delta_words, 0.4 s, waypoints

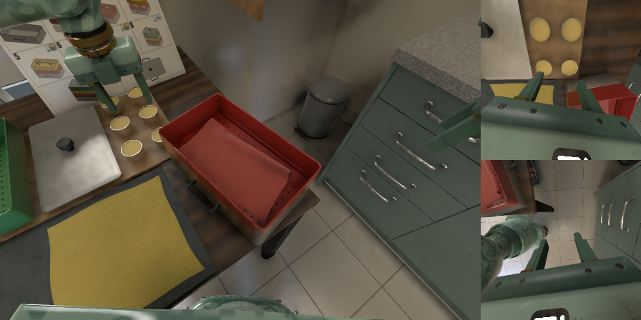R 318 257 217, -12 98 12, 73 1 68, 51. L -239 322 361, 2 100 0, 94 -2 35, 65. Base. Head 2 57. Camera 1248, 0 84 55, 100 0 0

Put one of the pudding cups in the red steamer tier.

R right 0 tipaway 0 L left 35 down 22 near 30 tipnear 9 ccw 10 tipright 3 B500500500
